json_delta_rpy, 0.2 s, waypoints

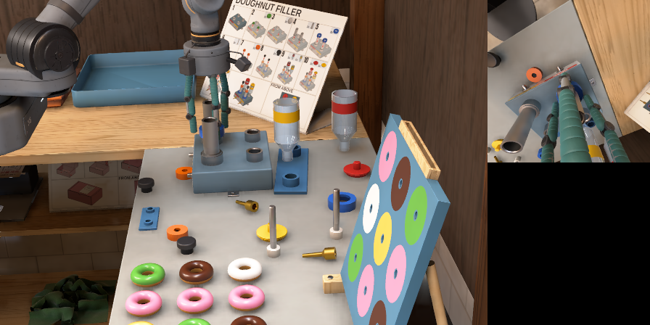R 501 220 85, 0 0 -100, -26 97 0, 69. Camera 553 -1496 764, 1 91 -41, 100 -3 -4

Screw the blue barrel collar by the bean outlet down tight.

{"arm": {"position": {"x": 0.0, "y": -0.2, "z": 0.1}, "rotation": {"roll": -0.1, "pitch": -0.1, "yaw": -0.9}, "grip": 0.40}}
